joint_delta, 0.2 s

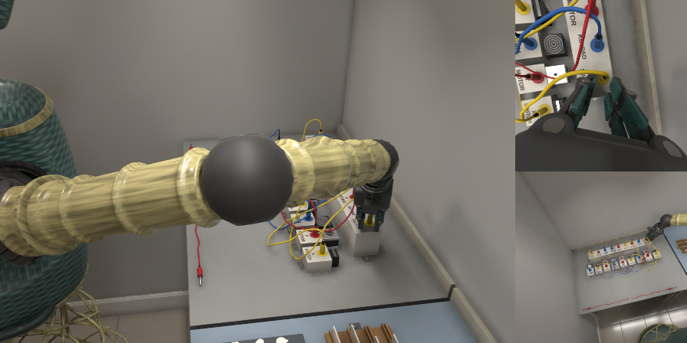R joints 129 46 37 98 -58 -45 -19, 831 -294 110, 27 29 -92, 75 -66 1, 24. Torso joints 583. Base. Camera 175 -1055 810, 36 78 -51, 91 -41 1

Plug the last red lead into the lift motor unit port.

R503500500500502497499500 B500500500
